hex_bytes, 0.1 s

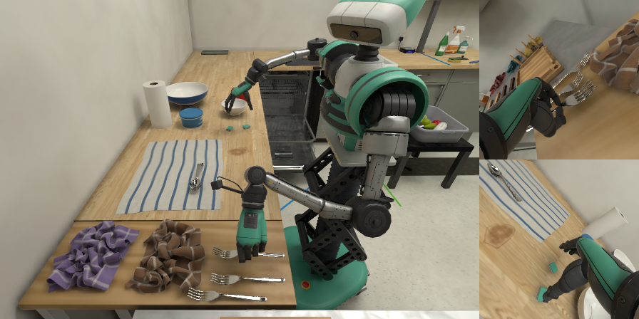R -4 517 1177, 1 100 0, -97 1 -25, 96, tips 15 -12 123, 21 106 124, 4 106 125, -13 107 122, -28 104 102. L 8 611 420, -1 100 -5, 11 5 99, 0, tips 18 -37 106, 19 -53 108, 6 -45 65, -10 -42 57, -22 -41 52. Base. Camera 1557, -1 57 82, 100 1 0

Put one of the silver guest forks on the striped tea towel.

8008008008008008000008008008008008008008008008008008008008008008008408657B8801809893FFF800800800800800800800800800800800800800800800800800800
